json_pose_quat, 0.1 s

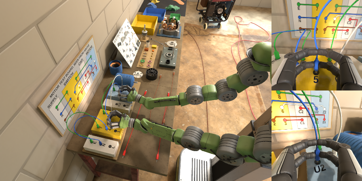R 821 -209 109, 97 -26 1, -26 -97 0, 0, tips 18 -5 131, 18 6 131, -18 12 130, -18 -11 129. L 823 37 111, 100 0 0, 0 -100 1, 0, tips 19 6 129, 18 -4 129, -18 -12 129, -18 11 129. Base. Camera 497 532 1042, 16 -63 -76, -97 -24 -1
{"right": {"position": [0.821, -0.209, 0.109], "rotation": [0.093, 0.699, -0.092, 0.703], "gripper": 0.000, "thumb": [0.018, -0.005, 0.131], "index": [0.018, 0.006, 0.131], "middle": [-0.018, 0.012, 0.130], "ring": [-0.018, -0.011, 0.129]}, "left": {"position": [0.823, 0.037, 0.111], "rotation": [0.004, 0.706, 0.004, 0.709], "gripper": 0.000, "thumb": [0.019, 0.006, 0.129], "index": [0.018, -0.004, 0.129], "middle": [-0.018, -0.012, 0.129], "ring": [-0.018, 0.011, 0.129]}, "base": [0.000, 0.000, 0.000]}

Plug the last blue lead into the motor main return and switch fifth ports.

{"right": {"position": [0.821, -0.209, 0.104], "rotation": [0.093, 0.700, -0.091, 0.702], "thumb": [0.018, 0.018, 0.108], "index": [0.018, -0.029, 0.095], "middle": [-0.018, -0.023, 0.098], "ring": [-0.018, 0.023, 0.099]}, "left": {"position": [0.822, 0.037, 0.106], "rotation": [0.004, 0.707, 0.003, 0.707], "thumb": [0.018, -0.016, 0.110], "index": [0.018, 0.028, 0.098], "middle": [-0.018, 0.021, 0.100], "ring": [-0.018, -0.022, 0.100]}}
